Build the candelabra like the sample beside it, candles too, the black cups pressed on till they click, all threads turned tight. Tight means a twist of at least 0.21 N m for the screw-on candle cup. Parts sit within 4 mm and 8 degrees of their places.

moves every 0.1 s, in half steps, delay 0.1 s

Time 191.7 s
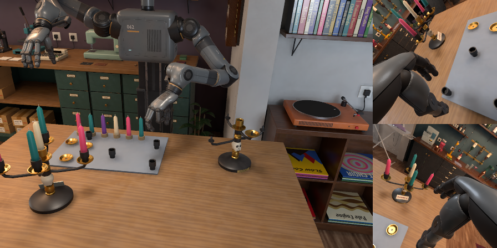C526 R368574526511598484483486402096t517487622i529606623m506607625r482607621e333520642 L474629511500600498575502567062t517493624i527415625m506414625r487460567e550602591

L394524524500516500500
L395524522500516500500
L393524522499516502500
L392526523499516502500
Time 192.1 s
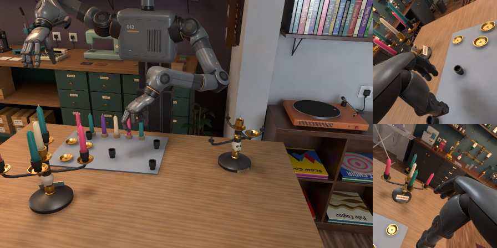C526 R368574526511598484483486402096t517487622i529606623m506607625r482607621e333520642 L454634515500600498582501558062t517493624i527414625m506414625r487460567e541605586

L394528524500516500500
L394530524502516501500
L395530522501516503500
L396532523499514502500
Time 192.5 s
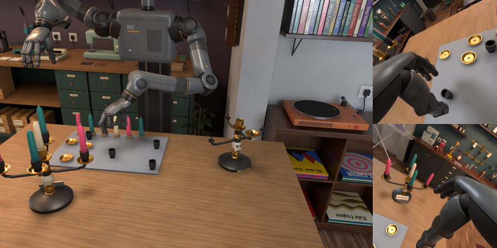C526 R368574526511598484483486402096t517487622i529606623m506607625r482607621e333520642 L428641521499600500589501546062t517493624i527414625m506414625r487460567e522607578

L396534523499514502500
L403536523499512502500
L417538519499510502500e441484481
L438538514499508502500e457484483
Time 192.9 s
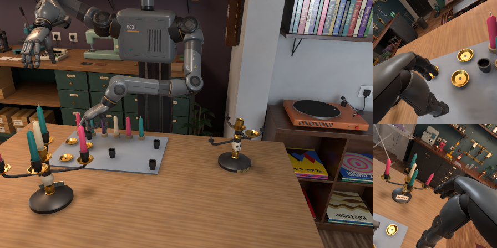C526 R368574526511598484483486402096t517487622i529606623m506607625r482607621e333520642 L406649526499600499593501537062t517493624i527414625m506414625r487460567e507606575

L461536508499506502500
L480528503
hold
L500502500500500500500
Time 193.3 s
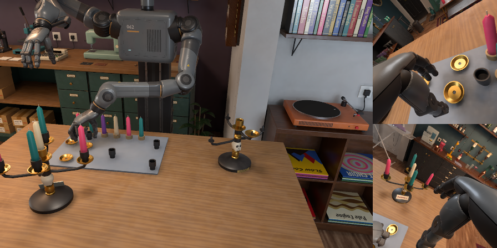C526 R368574526512598484483486402096t517487622i529606623m506607625r482607621e333520642 L399655527498600499594502534062t517493624i527414625m506414625r487460567e502605574

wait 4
L502500501
hold
L502500501
hold
hold
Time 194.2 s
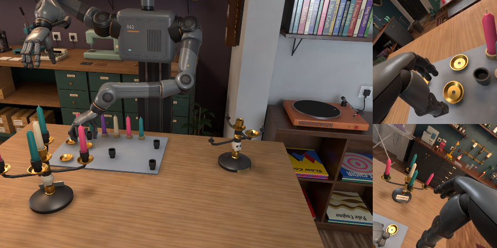C526 R368574526512598484483486402096t517487622i529606623m506607625r482607621e333520642 L399655527498600499594502534062t517493624i527414625m506414625r487460567e502605574

L498518506
L497538514
L496546518
L494542517
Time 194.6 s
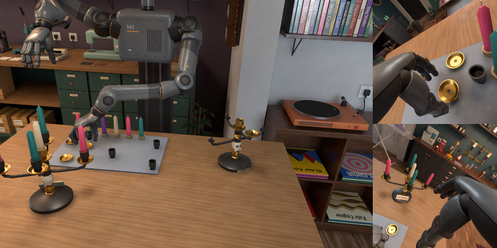C526 R368574526512598484483486402096t517487622i529606623m506607625r482607621e333520642 L398661529499600499594502534062t517493624i527414625m506414625r487460567e502606576

L495536513
L497526508
L499514504
hold
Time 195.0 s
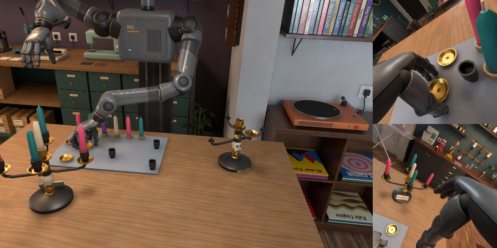C526 R368574526512598484483486402096t517487622i529606623m506607625r482607621e333520642 L397667531498600499594502533063t516494624i527414625m506414625r487460567e500608578

hold
Lt501499500
Lt501498500i500503500m500503500
Lt501496500i500505500m500505500
Lm500505500
Lt501496500i500505500m500505500
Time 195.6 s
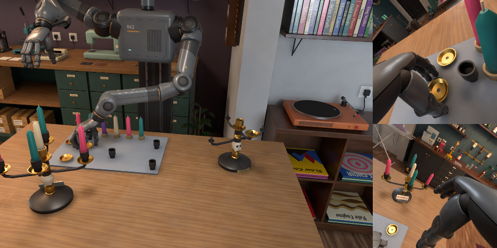C526 R368574526512598484483486402096t517487622i529606623m506607625r482607621e333520642 L397667531499600499594501533060t516493624i527417625m506416625r487460567e500608578

Lt501496500i500505500m500505500
Lt501495500i500505500m500505500
Li500505500m500505500
Li500505500m500505500
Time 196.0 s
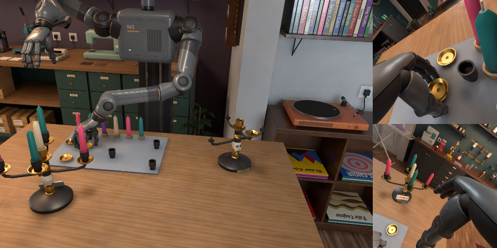C526 R368574526512598484483486402096t517487622i529606623m506607625r482607621e333520642 L398667531499600499594501533053t516493624i526423625m506423625r487460567e500608578

Lt501494500i500505500m500505500
Li500505500m500505500
Lt501498500i499505500m500506500
Lt501495500i500501499m500501499
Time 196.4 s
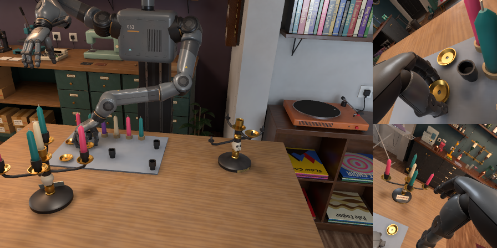C526 R368574526512598484483486402096t517487622i529606623m506607625r482607621e333520642 L398667531499600499594501533047t516492624i526429625m506429625r487460567e500608578

Lt501490500i500502499m500502499r500500497
Lm500501499
L500502500t501489500i500503500m500502499r500500497
L500486500m500503499r500500497
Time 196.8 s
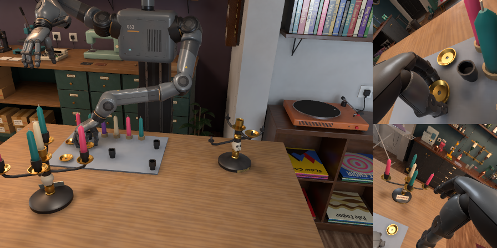C526 R368573526512598484483486402096t517487622i529606623m506607625r482607621e333520642 L398667531499600499594501533046t516492624i526429625m506429625r487460564e500608578

L507466498r500500497
L529448495i500505499m500504499r500500497
L555438494r500500497
L577440491
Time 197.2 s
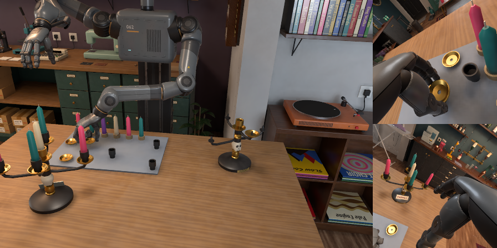C526 R368574526512598484483486402096t517487622i529606623m506607625r482607621e333520642 L403657531499600499594502534045t516491624i526429625m506429625r487460560e507607577

L591444488500498500500
L598448486r500499499
L600454487
L602456487
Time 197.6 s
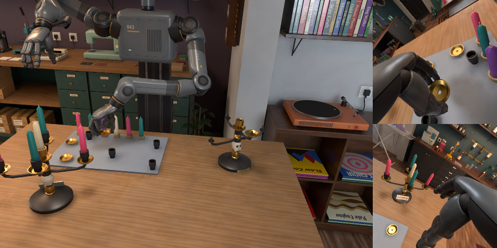C526 R368574526512598484483486402096t517487622i529606623m506607625r482607621e333520642 L421647528498600499594502535045t516491624i526429625m506429625r487459559e521607577

L602458487r500499499
L605460486501498498500
L605462486
L605464486
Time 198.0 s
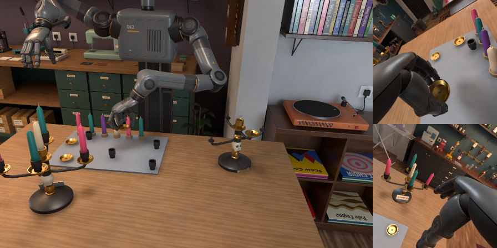C526 R368574526512598484483486402096t517487622i529606623m506607625r482607621e333520642 L443638526498600499593502536045t516491624i526429625m506429625r487458558e539602581

L605466486
L605466486
L607466487503498499500
L607468487
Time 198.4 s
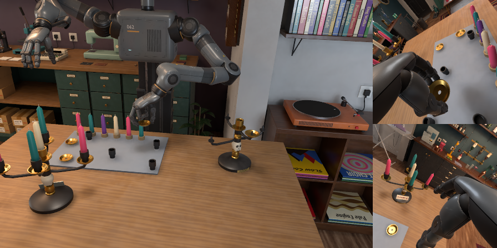C526 R368574526512598484483486402096t517487622i529606623m506607625r482607621e333520642 L465631523499600499593502536045t516491624i526429625m506429625r487458558e554595587

L604470488
L606470489500498500500
L607470487
L607472487
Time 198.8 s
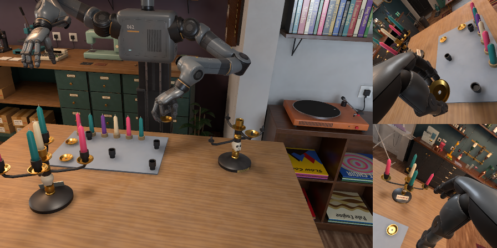C526 R368574526512598484483486402096t517487622i529606623m506607625r482607621e333520642 L491624520498600499593502538045t516491624i526429625m506429625r487458558e569583598

L607474487501498498500
L606476489e529456532
L606476489
L608476489
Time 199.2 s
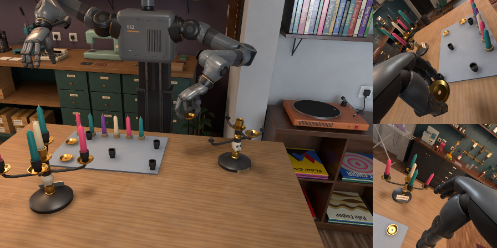C526 R368574526512598484483486402096t517487622i529606623m506607625r482607621e333520642 L512619518499600499592501539045t516491624i526429625m506429625r487458558e574576603

L607478491501498498500
L607480491
L607480491
L610482490
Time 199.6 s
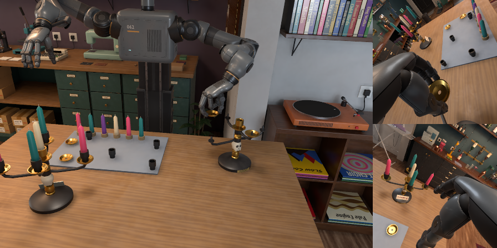C526 R368574526512598484483486402096t517487622i529606623m506607625r482607621e333520642 L535614516499600499592501539045t516491624i526429625m506429625r487458558e578570609

L609486492
L608490494501498498500e503486499
L608492494e501486492
L609496496500498500500e498490487
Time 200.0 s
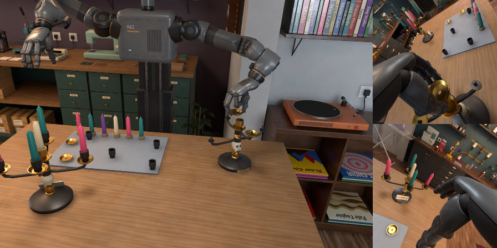C526 R368574526512598484483486402096t517487622i529606623m506607625r482607621e333520642 L559611515499600500592501540045t516491624i526429625m506429625r487458558e578568610

L608504500
L606518506501498498500
L598530511
L574546520
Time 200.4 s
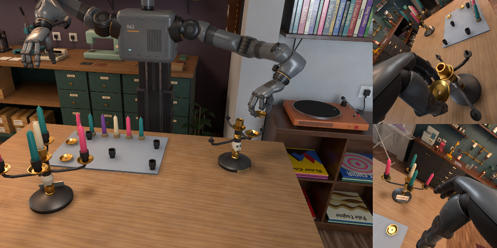C526 R368574526512598484483486402096t517487622i529606623m506607625r482607621e333520642 L585614516499600500591501541045t516491624i526429625m506429625r487458558e577568605

L548556526
L523554525
L506542519
L498524512
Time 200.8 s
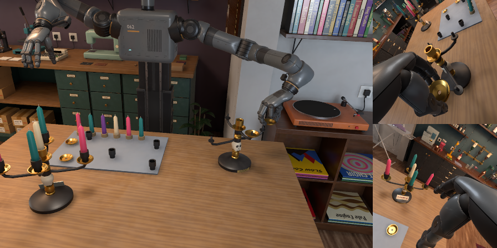C526 R368574526512598484483486402096t517487622i529606623m506607625r482607621e333520642 L591624521500600500591500541045t516491624i526429625m506429625r487458558e577570605

hold
hold
L498500499500498500500
L500500500
hold
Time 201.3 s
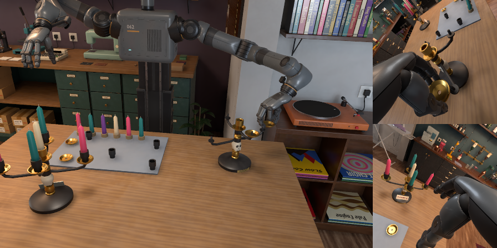C526 R368574526512598484483486402096t517487622i529606623m506607625r482607621e333520642 L591626522500600500591500542045t516491624i526429625m506429625r487458558e577572607

L497498503
L494500506
L492500510
L494500511502502501500
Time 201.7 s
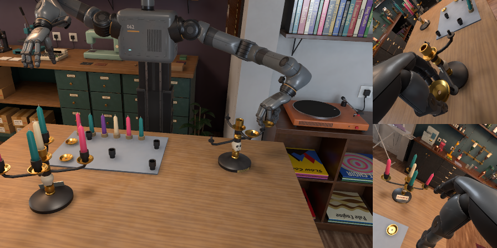C526 R368574526512598484483486402096t517487622i529606623m506607625r482607621e333520642 L590626522500600500591500542045t516491624i526429625m506429625r487458558e577572608

L494502511
L495504509501500503500
L493504508e505494510
L493502508
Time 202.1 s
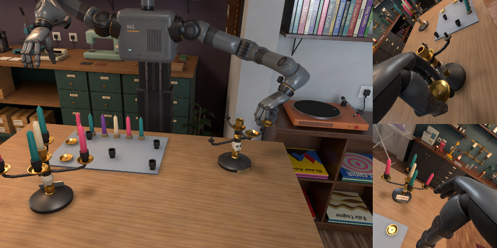C526 R368574526512598484483486402096t517487622i529606623m506607625r482607621e333520642 L589627524499600501591500542045t516491624i526429625m506429625r487458558e578572610

L495502509
L495504509
L496508505
L497510503502500501500
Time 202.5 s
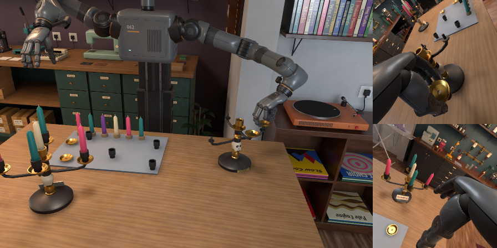C526 R368574526512598484483486402096t517487622i529606623m506607625r482607621e333520642 L588628526499600501591501542045t516491624i526429625m506429625r487458558e578571613

L500508500
L500506500
L500506500
L499506502t500491499r500499500
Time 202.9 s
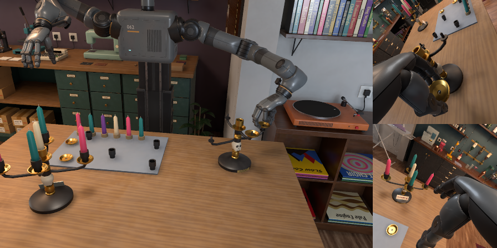C526 R368574526512598484483486402096t517487622i529606623m506607625r482607621e333520642 L588630526498600502591501542045t516491624i526429625m506429625r487458558e578571612

L498508499
L498508499
L500510500
L500510500
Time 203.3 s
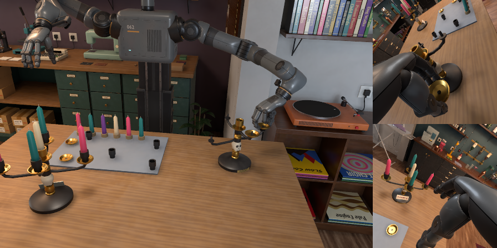C526 R368574526512598484483486402096t517487622i529606623m506607625r482607621e333520642 L588631526498600502591501542045t516491623i526429625m506429625r486457558e578572612

L500510500
L500508500
L500506500
L500500500
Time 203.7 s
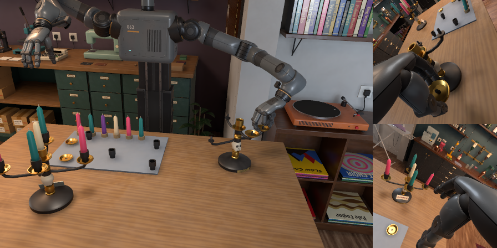C526 R368574526512598484483486402096t517487622i529606623m506607625r482607621e333520642 L588634526498600502591501541045t516491623i526429625m506429624r486457558e577573612

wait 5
Lm500503500
Lt500496500i500502500m500501500
L500502500t500501500i500499500m500500499
Lm500499500
L498496499t500502500i500498500m500498500
L498478499t500502500i500498500m500497500
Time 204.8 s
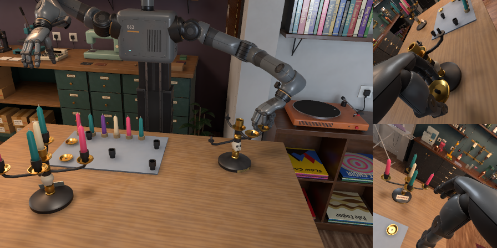C526 R368574526512598484483486402096t517487622i529606623m506607625r482607621e333520642 L588634526498600502591501542048t515492623i526428625m506428625r486457558e577573612

L496460501t500503500i500497500m500496500
L482442502500502500500t501506500i501487500m500487500r500501504
L463430504t501503500r500502506
L437434505500502500500t501499500r500502507
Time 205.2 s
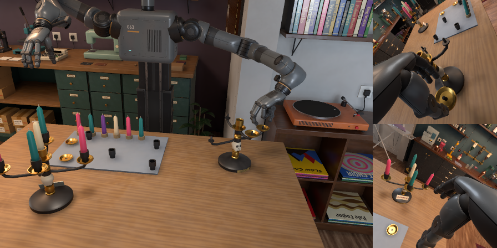C526 R368574526512598484483486402096t517487622i529606623m506607625r482607621e333520642 L585624526499600501591501541062t516497623i527419625m506419625r487458560e579570614

L415446506500502500500t501496500e510472533
L402460506t501496500r500500503e507478528
L396474506500502500500e503490520
L392486506499502502500r500500501e502492511
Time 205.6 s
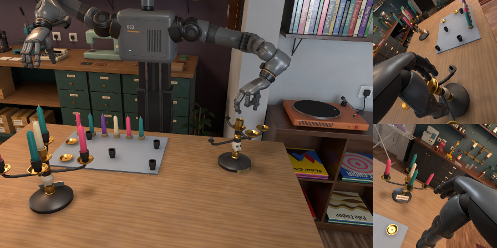C526 R368574526512598484483486402096t517487622i529606623m506607625r482607621e333520642 L566613527499600501592500540063t517494623i527414625m506414625r487460566e581564620

L392494506499502502500
L392500506499502502500
L392502504499504502500
L392506504
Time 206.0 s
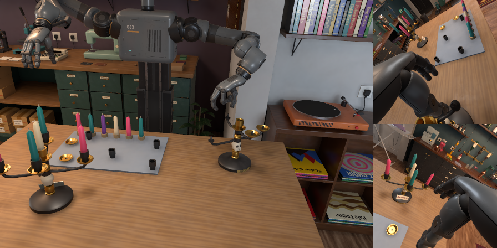C526 R368574526512598484483486402096t517487622i529606623m506607625r482607621e333520642 L543612528499600501592501538063t517493623i527414625m506414625r487460566e581563621

L392508504500502500500e499494478
L392510506500502500500e497492467
L392512504499502502500
L392516504499504502500
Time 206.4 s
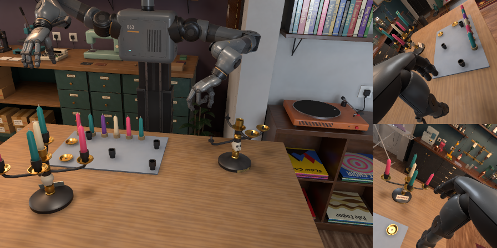C526 R368574526512598484483486402096t517487622i529606623m506607625r482607621e333520642 L519614529499600501593500537062t517493623i527414625m506414625r487460566e581562616

L392516504
L392516504497502501500
L392518504497502501500
L392520504
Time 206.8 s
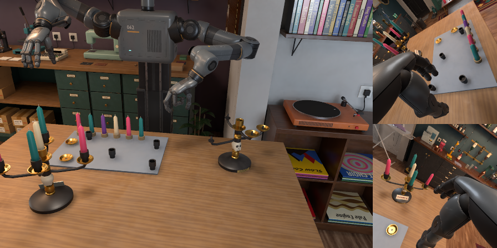C526 R368574526511598484483486402096t517487622i529606623m506607625r482607621e333520642 L496618530499600501594501535062t517493623i527414625m506414625r487460566e577568606

L392520504499502502500
L394522505499504502500
L395522503
L395522503498502499500
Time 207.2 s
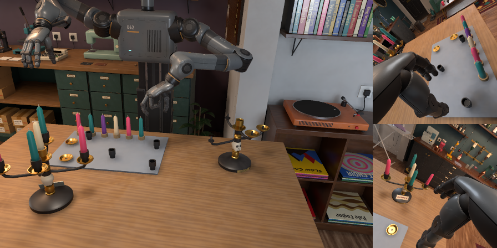C526 R368574526511598484483486402096t517487622i529606623m506607625r482607621e333520642 L473623531498600501595501533062t517493623i527414625m506414625r487460566e568580593

L394524505498502499500
L394526505499504502500
L395526503
L394526505
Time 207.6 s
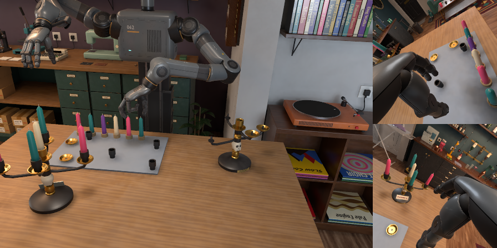C526 R368574526511598484483486402096t517487622i529606623m506607625r482607621e333520642 L450628532499600501595501530062t517493623i527414625m506414625r487460566e553591581

L396526506497502501500
L396528506
L397530504499502502500
L397532504500502500500
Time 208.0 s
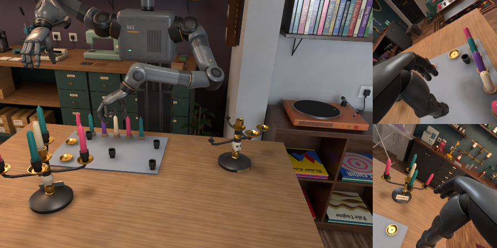C526 R368574526511598484483486402096t517487622i529606623m506607625r482607621e333520642 L427634533499600500596501529062t517493623i527414625m506414625r487460566e535597573

L397532504500502500500
L397534504499502502500
L399536503499502502500
L401538503
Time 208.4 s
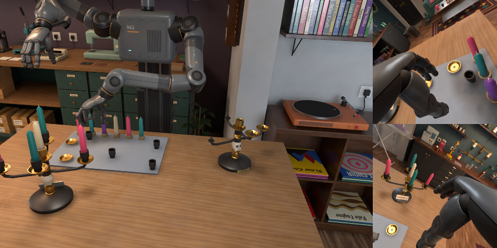C526 R368574526511598484483486402096t517487622i529606623m506607625r482607621e333520642 L404641534499600500596501527062t517493623i527414625m506414625r487460566e515600569

L403540504499502502500
L414542504
L429540503
L453538500499500502500
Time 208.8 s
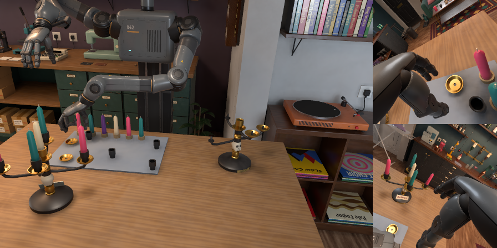C526 R368574526511598484483486402096t517487622i529606623m506607625r482607621e333520642 L384650535499600500597501526062t517493623i527414625m506414625r487460566e495599569

L473534499e468492508
L490522499e485492501
hold
L501500498
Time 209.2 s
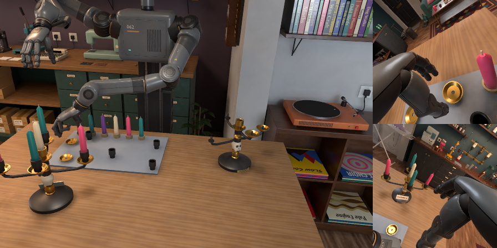C526 R368574526512598484483486402096t517487622i529606623m506607625r482607621e333520642 L379655535499600500597501525062t517493623i527414625m506414625r487460566e486597571

hold
L500502500
L500520506e499498497
L497538514e497496497
L497544516e495494496
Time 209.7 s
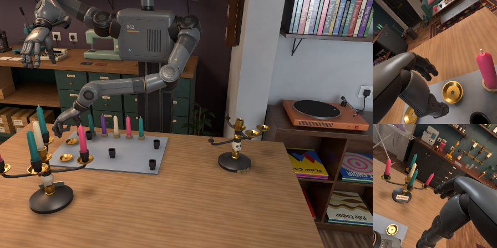C526 R368574526512598484483486402096t517487622i529606623m506607625r482607621e333520642 L379657535498600500597502525062t517493623i527414625m506414625r487460566e486597571

L496542518e492496499
L497536514e492496499
L497526508e492496499
L499514502
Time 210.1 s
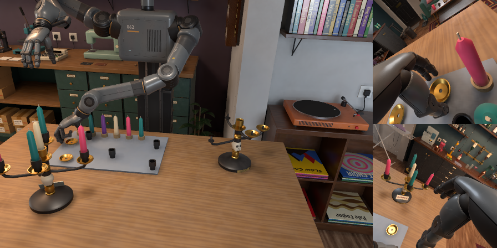C526 R368574526512598484483486402096t517487622i529606623m506607625r482607621e333520642 L378666538498600500597502525062t517493623i527414625m506414625r487460566e485596570

hold
Lt500498501
hold
Lt500495501i500502500m500503500
Lt500495500i500505500m500505500
